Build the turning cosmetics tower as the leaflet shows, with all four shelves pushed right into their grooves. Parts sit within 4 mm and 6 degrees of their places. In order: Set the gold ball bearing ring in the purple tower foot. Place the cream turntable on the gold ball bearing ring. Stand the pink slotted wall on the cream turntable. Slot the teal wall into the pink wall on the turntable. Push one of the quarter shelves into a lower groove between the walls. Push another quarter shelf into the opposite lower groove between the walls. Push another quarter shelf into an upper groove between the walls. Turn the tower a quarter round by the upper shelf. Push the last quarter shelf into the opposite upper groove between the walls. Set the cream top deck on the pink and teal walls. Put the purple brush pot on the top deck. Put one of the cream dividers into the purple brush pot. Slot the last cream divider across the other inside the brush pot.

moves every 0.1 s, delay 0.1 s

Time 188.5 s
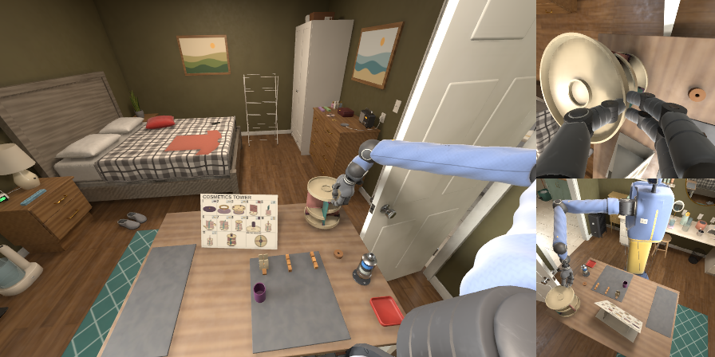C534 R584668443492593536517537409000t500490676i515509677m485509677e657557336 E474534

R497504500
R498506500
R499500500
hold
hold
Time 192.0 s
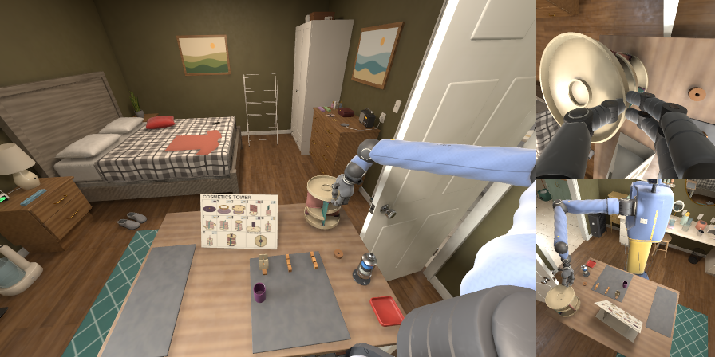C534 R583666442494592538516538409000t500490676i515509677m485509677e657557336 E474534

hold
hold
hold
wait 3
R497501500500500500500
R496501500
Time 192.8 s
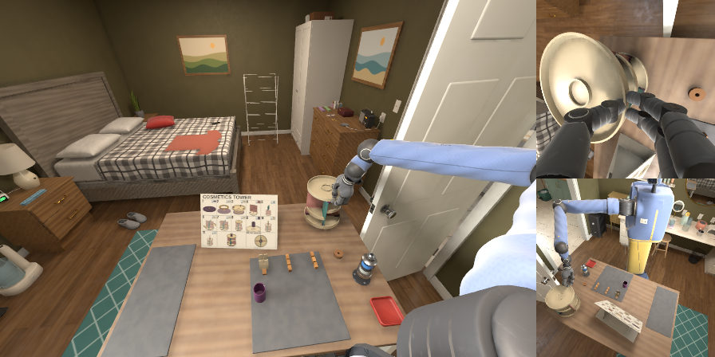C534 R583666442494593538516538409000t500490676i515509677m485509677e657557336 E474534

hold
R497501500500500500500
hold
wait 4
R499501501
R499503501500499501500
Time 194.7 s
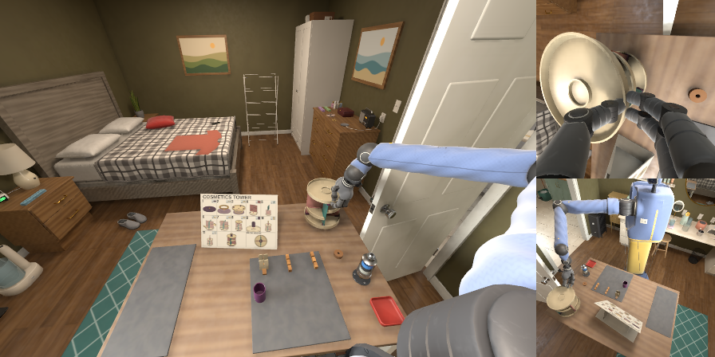C534 R584671442493593536517537409000t500490676i515509677m485509677e657557337 E474534

R499500500
hold
R498500501
hold
hold
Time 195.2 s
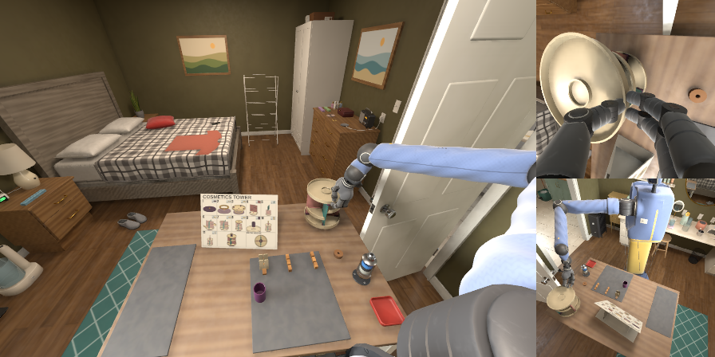C534 R584671443493593536517537409000t500490676i515509677m485509677e657557337 E474534

hold
R497501500500500500500t500521490i500483492m500482492
Rt500508496i500493497m500493497
Rt500499500i500501500m500501500
Rt500498500i500502500m500502500
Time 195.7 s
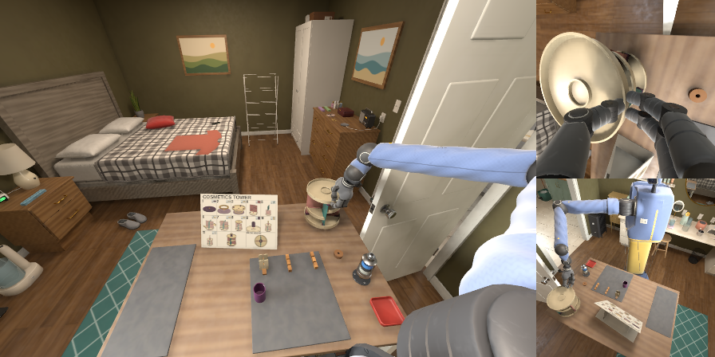C534 R583671442493593536517537409000t500490677i515509677m485509678e656557337 E474534

Rt500498500i500503500m500503500
Rt500497499i500504500m500504500
Rt500493499i500507500m500507500
Ri500505500
Rt500496500
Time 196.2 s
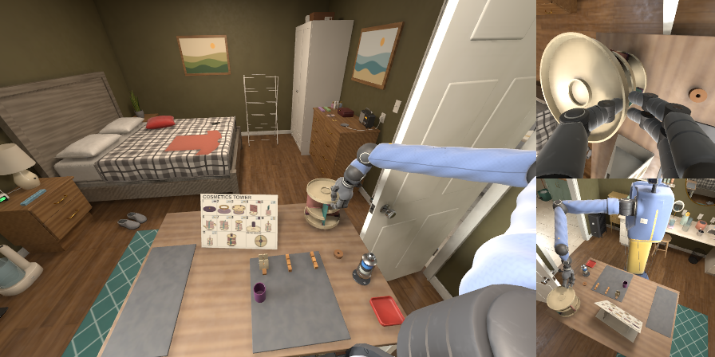C534 R583671443493593537517537409008t500484676i515515677m485515678e657557337 E474534

hold
hold
hold
R497490499500500499500t500492500i500509500m500508500
R493482496500498498500t500483500i500517500m500517500
R482489485502492494500t500477500i500524500m500523500
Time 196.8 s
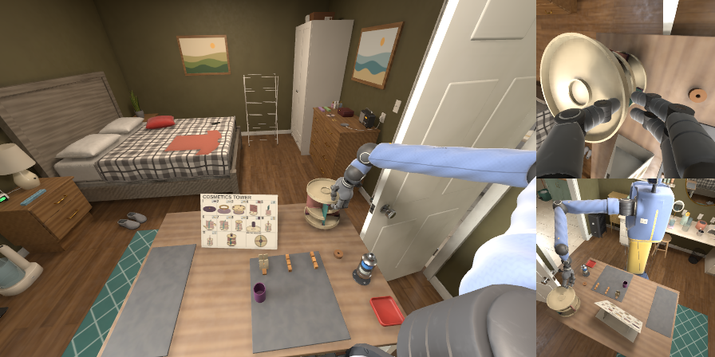C534 R583669442494593537517537409019t500478676i515520677m485520678e657557337 E474534

R469504472505485490500
R459514461507480487500i500510500m500510500
R453518455508477485500
R451519453507476486500
R451520453505475487500e498503504
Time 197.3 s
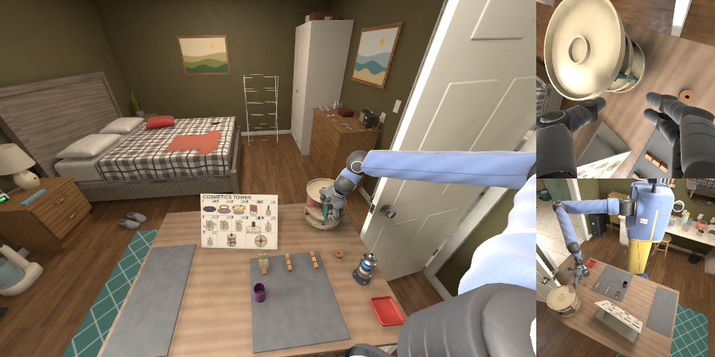C534 R566671425499589546552540425064t500456676i515543678m485543678e654558341 E474534

R452521453504474488500
R451520454503474489500
R452521453501474490500
R452520453499474491500e493507507
R453520453499474492500e492505508
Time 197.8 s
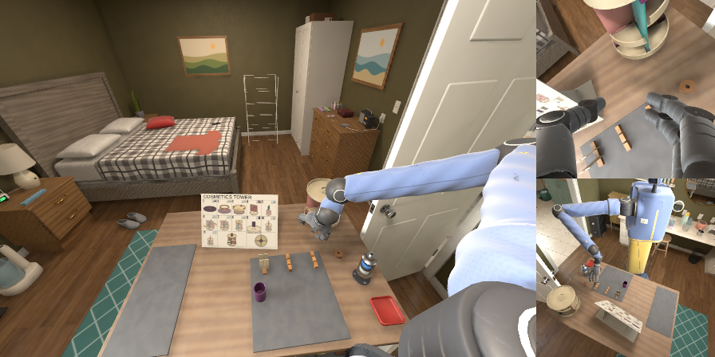C534 R545680403495586551585531457065t500455676i515543678m485543678e645559353 E474534

R451519453499474492500e490510511
R451519452500474492500e487516510
R450518451502474493500e486517510
R450519451503473494500e488520507
R451518451503473494500e492526504
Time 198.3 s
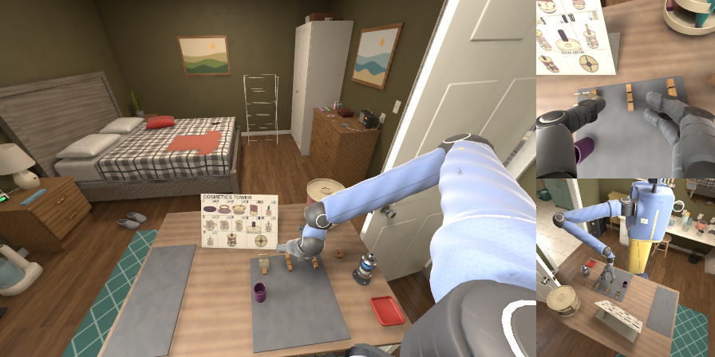C534 R518690375483586548599515507065t500455676i515543678m485543678e620566373 E474534

R452517452505474495500e498532498
R454516455506476497500e509536489
R460514462505480498500e522538481
R467511471503485500500e533537473
R473509478502489500500
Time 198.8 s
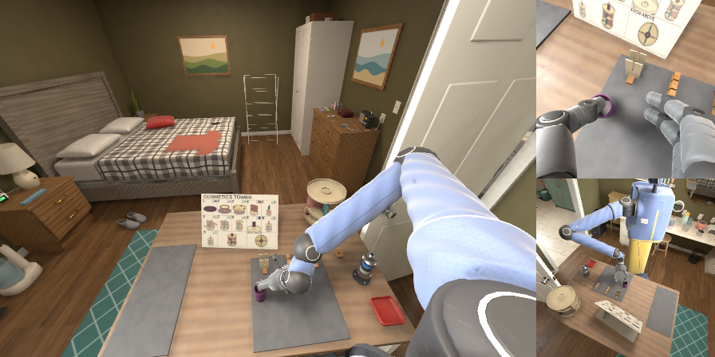C534 R497699352469583547586503551065t500455676i515543678m485543678e608583379 E474534

R479506484502492501500
R484503491500495501500
hold
R493499504499499501500
hold
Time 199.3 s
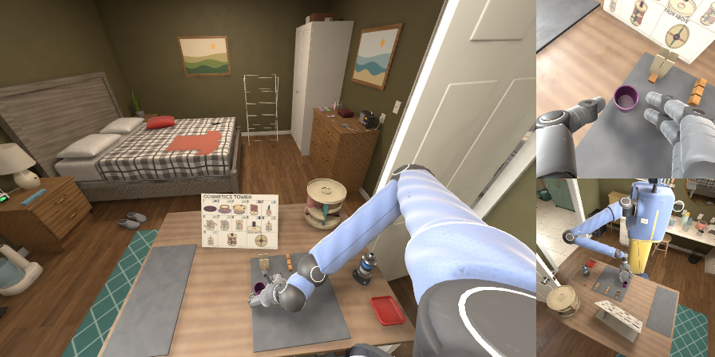C534 R491701346465581546580501560065t500455676i515543678m485543678e609591376 E474534

hold
hold
hold
hold
R494508505
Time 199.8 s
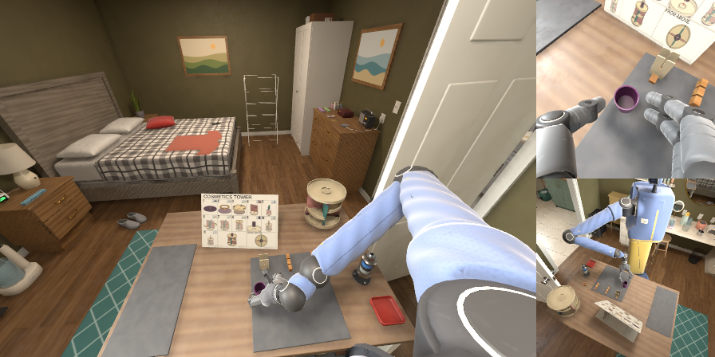C534 R491701346464581546580502560065t500455676i515543678m485543678e611592375 E474534

R492516508499501498500
R491522510
R490522510
R492520509499500499500e509503494
R494515506e509499495
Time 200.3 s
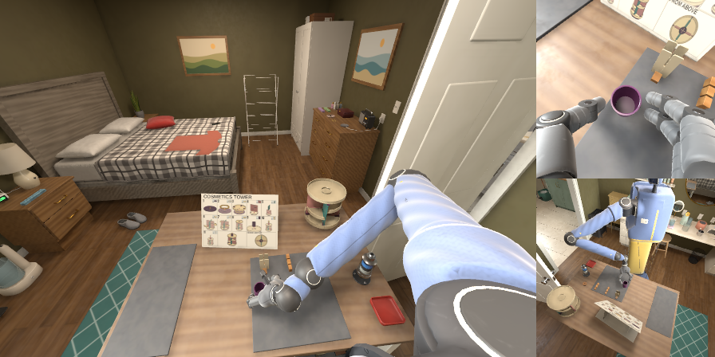C534 R489711349465582546580501560065t500455676i515543678m485543678e606597376 E474534

R495509504
hold
hold
hold
Rt500505500i500496500m500495500
hold
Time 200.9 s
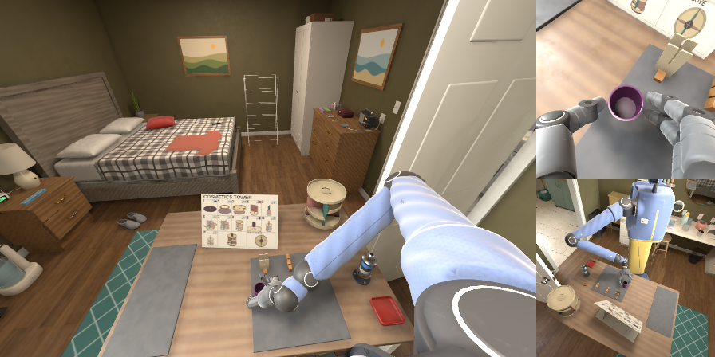C534 R488714350465582546580501560065t500456676i515543678m485543678e605598377 E474534

Rt500505500i500495500m500495500
Rt500505500i500496500m500495500
Rt500505500i500496500m500495500
Rt500505500i500496500m500495500
Rt500505500i500496500m500495500
